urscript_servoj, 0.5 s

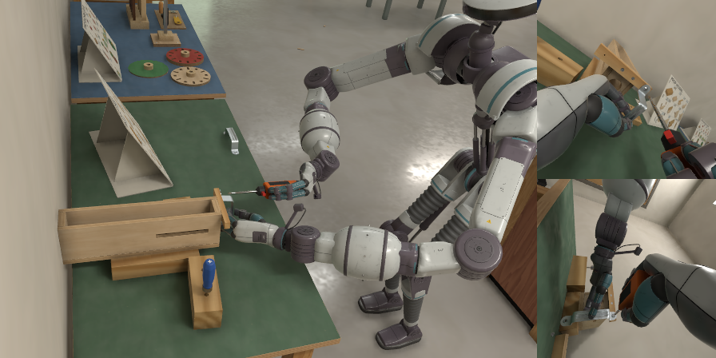R joints 76 30 -89 104 -59 -44 52, 755 120 961, 99 7 -14, 1 87 49, 36, tips 13 30 152, 29 83 155, 7 88 154. L joints 65 43 -59 79 135 -11 2, 869 130 897, 19 -95 -26, -98 -20 0, 2, tips 21 -50 152, 30 -72 154, 6 -74 154. Torso joints 486. Base. Camera 1193 1219 1888, -29 -75 -60, -96 26 13
servoj([1.3258, 0.5249, -1.5466, 1.8188, -1.0313, -0.7724, 0.9097]) # right
rq_move(179) # right
set_thumb([0.013, 0.030, 0.152]) # right
set_index([0.029, 0.083, 0.155]) # right
set_middle([0.007, 0.088, 0.154]) # right
servoj([1.1303, 0.7434, -1.0242, 1.3874, 2.3531, -0.1839, 0.0347]) # left
rq_move(250) # left
set_thumb([0.021, -0.050, 0.152]) # left
set_index([0.030, -0.072, 0.154]) # left
set_middle([0.006, -0.074, 0.154]) # left
set_torso([0.486])
set_base([0.000, 0.000, 0.0000])

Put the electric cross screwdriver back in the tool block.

servoj([1.3332, 0.5152, -1.5344, 1.7904, -1.0286, -0.7504, 0.9216]) # right
rq_move(211) # right
set_thumb([0.018, 0.067, 0.140]) # right
set_index([0.029, 0.059, 0.146]) # right
set_middle([0.006, 0.074, 0.150]) # right
servoj([1.0959, 0.7261, -0.9736, 1.3818, 2.3597, -0.1975, 0.0094]) # left
rq_move(255) # left
set_thumb([0.025, -0.071, 0.144]) # left
set_index([0.029, -0.058, 0.148]) # left
set_middle([0.006, -0.067, 0.151]) # left
set_base([0.000, 0.000, -0.0006])
